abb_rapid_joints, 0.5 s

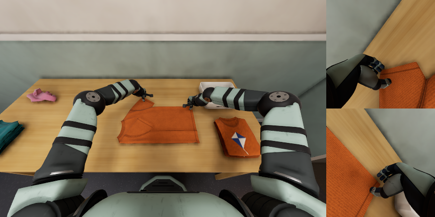R joints 102 31 53 86 37 18 -37, 615 -188 35, 1 1 -100, 100 1 1, 32, tips 13 17 105, 18 62 105, 3 62 105, -11 62 102. L joints 96 11 51 53 37 2 -37, 694 142 34, 0 0 -100, -100 0 0, 32, tips 13 -17 104, 18 -62 105, 3 -62 105, -11 -62 102. Torso joints 708. Base. Head 0 52. Camera 131 -1 634, 61 0 -79, 0 -100 0
T_ROB_R: MoveAbsJ [102.4,30.9,52.7,86.2,37.4,17.9,-36.6], vmax, fine, tool0;
T_ROB_R: g_MoveTo 32.3;
T_ROB_R: Set_thumb [12.9,17.0,104.5];
T_ROB_R: Set_index [17.8,61.9,105.0];
T_ROB_R: Set_middle [3.3,61.8,105.1];
T_ROB_R: Set_ring [-10.5,61.9,102.3];
T_ROB_L: MoveAbsJ [96.0,11.0,50.7,53.0,36.9,2.0,-37.5], vmax, fine, tool0;
T_ROB_L: g_MoveTo 32.4;
T_ROB_L: Set_thumb [12.6,-16.9,104.3];
T_ROB_L: Set_index [17.9,-62.0,105.1];
T_ROB_L: Set_middle [3.3,-61.8,105.2];
T_ROB_L: Set_ring [-10.6,-62.1,102.4];
Set_torso [708.0];
Set_base [0.0,0.0,0.0];
Set_head [0.0,52.0];

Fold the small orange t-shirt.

T_ROB_R: MoveAbsJ [99.5,29.5,51.5,84.4,35.2,19.4,-36.6], vmax, fine, tool0;
T_ROB_R: g_MoveTo 32.2;
T_ROB_R: Set_thumb [12.7,16.2,104.2];
T_ROB_R: Set_index [17.8,61.8,105.0];
T_ROB_R: Set_middle [3.3,61.4,105.6];
T_ROB_R: Set_ring [-10.4,61.9,102.6];
T_ROB_L: MoveAbsJ [93.1,10.7,49.7,51.7,34.5,2.9,-37.5], vmax, fine, tool0;
T_ROB_L: g_MoveTo 32.9;
T_ROB_L: Set_thumb [12.5,-16.3,104.3];
T_ROB_L: Set_index [18.0,-62.6,105.5];
T_ROB_L: Set_middle [3.3,-62.3,105.2];
Set_base [0.1,0.0,0.0];
